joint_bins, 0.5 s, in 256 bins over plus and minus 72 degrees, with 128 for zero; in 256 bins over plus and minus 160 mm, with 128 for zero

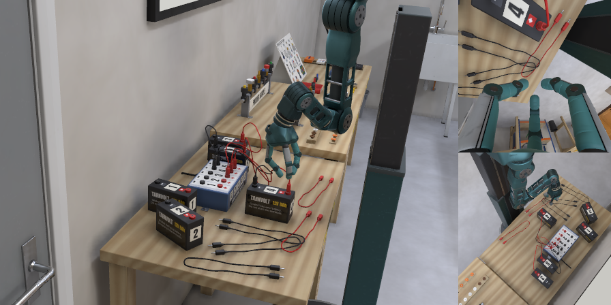R joints -66 -14 139 -25 -113 -119, 164 180 215, -26 7 -96, -96 10 27, 26, tips 0 -21 153, 19 11 152, -19 11 152. Torso joints 841. Base. Camera -56 1632 888, 25 -89 -39, -95 -30 6

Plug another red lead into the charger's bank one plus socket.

89 122 107 135 130 134 46 128 128 128 128 128 128 128 128 128 128 128 128 128
